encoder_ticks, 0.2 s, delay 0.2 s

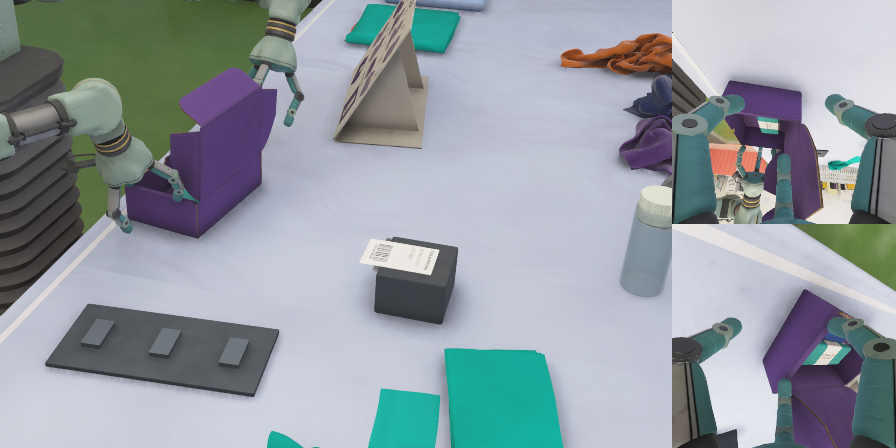R joints 82 44 -87 106 -109 78 137, 493 -120 872, 6 41 -91, 14 90 42, 100, tips 0 -58 147, 52 30 147, -48 29 147. L joints 85 39 -80 67 -99 101 27, 586 201 920, -7 -50 -86, 84 44 -32, 96, tips 0 57 147, 48 -28 147, -48 -27 147. Torso joints 307. Base. Camera 1204 -1349 1656, -24 82 -51, 95 30 3
2983,2547,1059,3253,805,2938,3605,100,0,-58,147,52,30,147,-48,29,147,3010,2487,1137,2807,919,3202,2358,96,0,57,147,48,-28,147,-48,-27,147,307,0,0,2048

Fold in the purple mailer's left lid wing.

2979,2528,1036,3242,781,2947,3616,97,0,-59,147,46,19,149,-57,23,148,2995,2471,1166,2827,967,3166,2034,100,0,59,147,50,-29,147,-50,-29,147,306,0,0,2048
